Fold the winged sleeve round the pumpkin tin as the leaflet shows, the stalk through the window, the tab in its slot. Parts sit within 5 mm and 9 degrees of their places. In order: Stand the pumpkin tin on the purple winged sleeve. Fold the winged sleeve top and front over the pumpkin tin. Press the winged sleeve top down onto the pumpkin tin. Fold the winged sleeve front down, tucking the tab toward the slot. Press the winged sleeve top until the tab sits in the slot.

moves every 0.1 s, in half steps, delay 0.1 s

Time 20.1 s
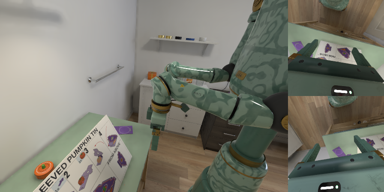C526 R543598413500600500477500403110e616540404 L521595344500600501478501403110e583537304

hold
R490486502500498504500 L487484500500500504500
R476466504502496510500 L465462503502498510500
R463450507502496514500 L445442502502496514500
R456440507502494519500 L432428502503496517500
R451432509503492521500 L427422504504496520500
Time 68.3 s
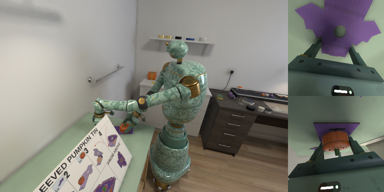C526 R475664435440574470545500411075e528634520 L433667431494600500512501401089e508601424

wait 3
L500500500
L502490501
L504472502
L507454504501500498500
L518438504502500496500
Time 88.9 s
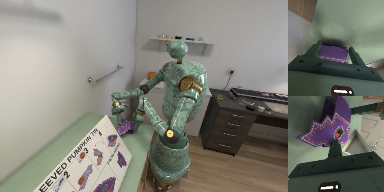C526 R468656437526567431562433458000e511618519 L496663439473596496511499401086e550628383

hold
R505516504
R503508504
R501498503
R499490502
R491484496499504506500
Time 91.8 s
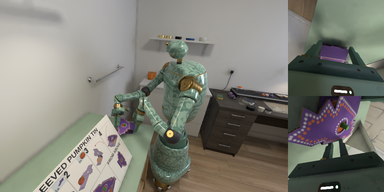C526 R464657432506562422568440457020e515625522 L496663439473596496511500401086e551628383

R508512502 L506500501
R511512501 L506500501
R511512501 L506498501
R508516502
R504518500 L500500500
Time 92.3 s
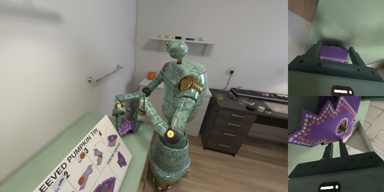C526 R465657433506562422567439458020e517626523 L498663440473596496512500401086e551628382

hold
hold
L498500499
R504518500 L496506500
L494512499
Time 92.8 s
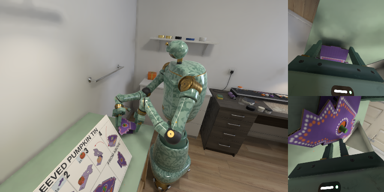C526 R465657433506561421567439458020e517626523 L498663440473596496512500401086e551628382

L489512499
R506518501 L486506497
L483498498
R509518500 L479490497
R509520500 L479490497
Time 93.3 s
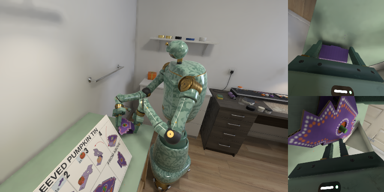C526 R466657433506561421567439458020e517627523 L495665439473596497512500401086e551628383

L481494497
L483496498
L483496498
L486498497
L487500498500500500500
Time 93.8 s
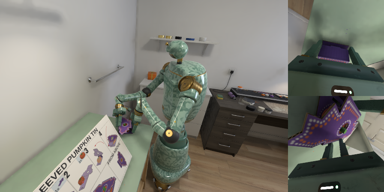C526 R466657433506561421567439458021e517627523 L492664439473596497512500401086e549628384

L489498499
L494498499500500500504
L496498500
hold
hold
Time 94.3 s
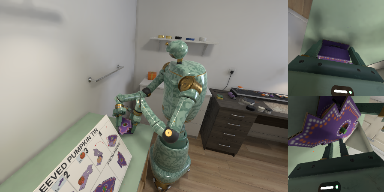C526 R466657433506561421567439458021e517627523 L491664439474596497513500401086e548628384

hold
L496500498501500498500
L498504499501500494500
L498504499502500492500
R504520500 L496504498502500492500
L496502500
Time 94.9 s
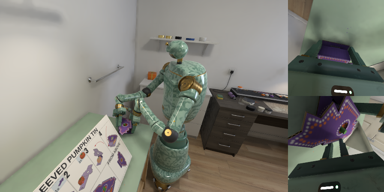C526 R466657433506561421567439458021e517627523 L491665439478597497513500401086e547627384

hold
hold
L496500498
L496504498
L496504498
L498504499500500500490
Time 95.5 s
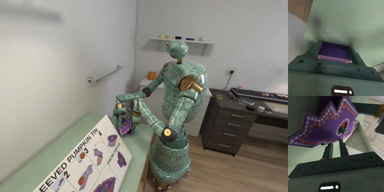C526 R466657433506561421567439458021e517627523 L491666439480598498513500401081e547628385

L498506499500500500494
hold
R498500499500500500500 L498500499
hold
hold
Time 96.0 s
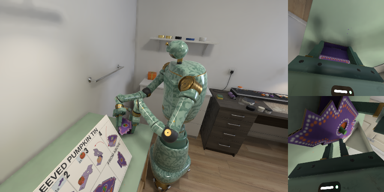C526 R466657432506561421567439458020e517627523 L491667439479598498513501401074e547628385

hold
hold
hold
R502504501 L502500501
R502506501
L503500499
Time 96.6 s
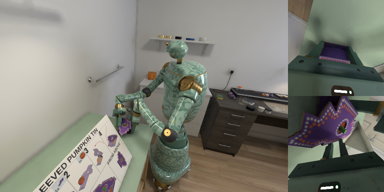C526 R466657432506561421567439458020e517627523 L491667439480598498513500401074e547628385

R502508501
R504510502
R504514502
R502518501
R502522501
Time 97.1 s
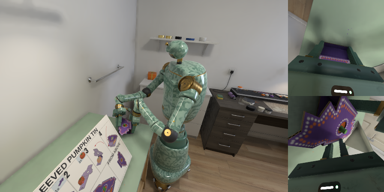C526 R466657432506560420567438459021e517627523 L491667439479598498513500401074e547628385

R502526501 L500500500
R504528500
R504528500
hold
hold
hold
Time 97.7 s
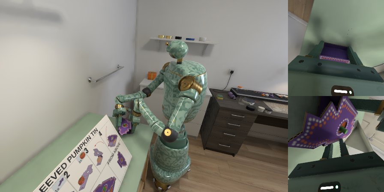C526 R466657432506558419567437460022e518627523 L491667439479598498513500401074e547628385

hold
L499500497
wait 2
R503520499 L509488500500500500536
R502510501 L518474500
R499492502 L522458500
R494474504 L521446503
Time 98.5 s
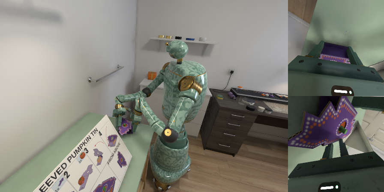C526 R466657432507559420567438459020e517627523 L493664439479598498513500401074e547627384

R491452513 L516436503
R490442524 L510434503
R490442535 L505442503
R488448543 L504454502501500498500
R490456542 L502472501
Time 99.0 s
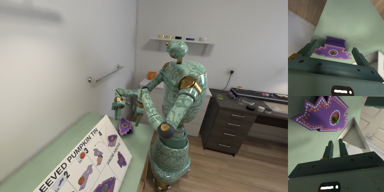C526 R464645437506561421567439458019e514626527 L497648440479598498513500401110e540616379

R492466534
R497480519
hold
hold
hold
R500500500
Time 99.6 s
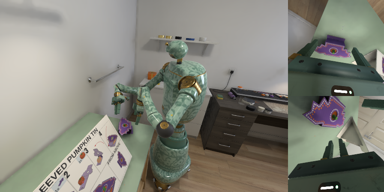C526 R462638444506561421567439458019e512626532 L497644440480598498513501401110e538613378

hold
hold
L501500503
hold
L502498501
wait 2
R503514488
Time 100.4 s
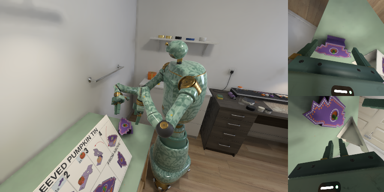C526 R462638444506561421567439458019e512626532 L497644440480598498513501401110e538613378

R508530475502500501500
R511540463
R511544459502498501500
R511548463504498500500
R510550471
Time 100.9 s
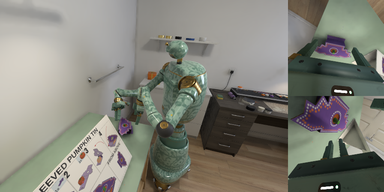C526 R464648436507562422568440458019e514626527 L497644440480598498513501401110e538613378

R509544482
R508534493
R504522500
R502516501
R500512500
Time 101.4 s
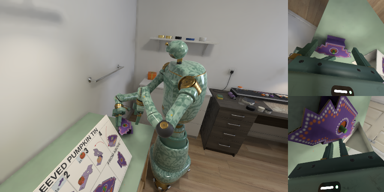C526 R466657432507563423568440457019e516626523 L497644440480598498513501401110e538613378

R500514500
hold
R497512501
R496512500
R494512499
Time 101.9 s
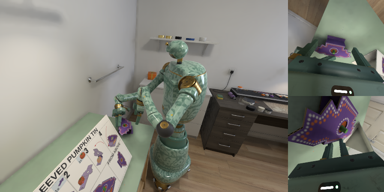C526 R466657432508562422568439458021e516626523 L498644440479598498513501401110e538613378

hold
R496512500
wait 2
R497504501
R499494502
R496472505
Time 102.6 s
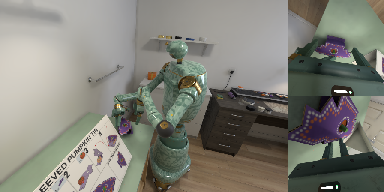C526 R465657432508562422568439458021e515625522 L498644440479598498513501401110e538613378

R492448512
R489434530
R489432546
R487440549
R490450544
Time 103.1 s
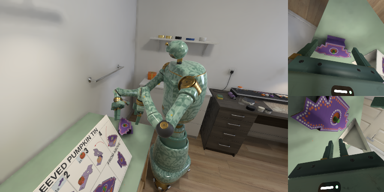C526 R463644438507563423568440457019e512624527 L497644440480598498513501401110e538613378

R497470525
R500490509
hold
hold
R500500500
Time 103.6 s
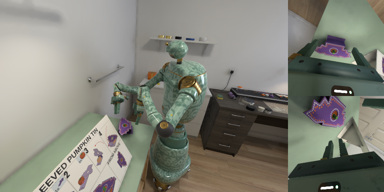C526 R461637444507563423568440457019e510624532 L497644440480598498513501401110e538613378

hold
hold
hold
hold
hold
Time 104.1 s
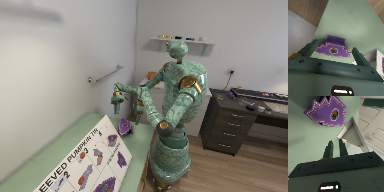C526 R461637444507563423568440457019e510624532 L497644440480598498513501401110e538613378

hold
hold
hold
hold
hold
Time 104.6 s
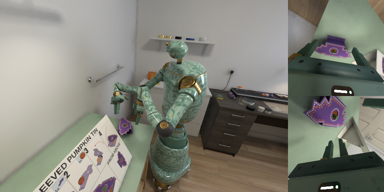C526 R461637444507563423568440457019e510624532 L497644440480598498513501401110e538613378

done
